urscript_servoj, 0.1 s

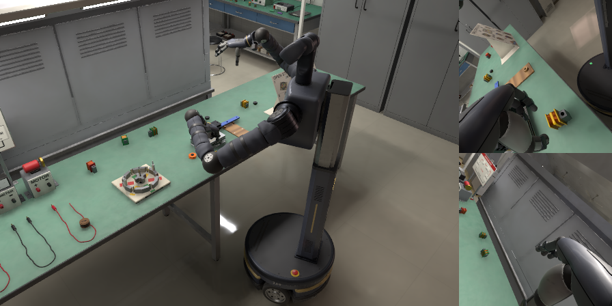R joints 79 57 -36 128 62 -91 39, 499 -222 1245, 43 0 -90, 87 27 41, 96, tips 15 -12 123, 21 106 124, 4 106 125, -13 107 122, -28 104 102. L joints 54 30 -57 92 92 -85 -66, 466 62 897, 3 -2 -100, 47 88 0, 28, tips 14 -17 124, 15 -77 125, 6 -43 74, -10 -40 66, -21 -40 59. Torso joints 703. Base. Camera -210 1504 1997, 30 -75 -59, -93 -38 1
servoj([1.3769, 0.9884, -0.6278, 2.2413, 1.0809, -1.5940, 0.6852]) # right
rq_move(0) # right
set_thumb([0.015, -0.012, 0.123]) # right
set_index([0.021, 0.106, 0.124]) # right
set_middle([0.004, 0.106, 0.125]) # right
set_ring([-0.013, 0.107, 0.122]) # right
set_little([-0.028, 0.104, 0.102]) # right
servoj([0.9366, 0.5188, -0.9987, 1.6132, 1.6118, -1.4918, -1.1533]) # left
rq_move(181) # left
set_thumb([0.014, -0.017, 0.124]) # left
set_index([0.015, -0.077, 0.125]) # left
set_middle([0.006, -0.043, 0.074]) # left
set_ring([-0.010, -0.040, 0.066]) # left
set_little([-0.021, -0.040, 0.059]) # left
set_torso([0.703])
set_base([0.000, 0.000, 0.0000])

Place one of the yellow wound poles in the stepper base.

servoj([1.3783, 0.9864, -0.6285, 2.2420, 1.0805, -1.5956, 0.6869]) # right
servoj([0.9341, 0.4797, -1.0265, 1.6063, 1.6065, -1.5104, -1.1493]) # left
set_base([0.000, 0.000, 0.0001])
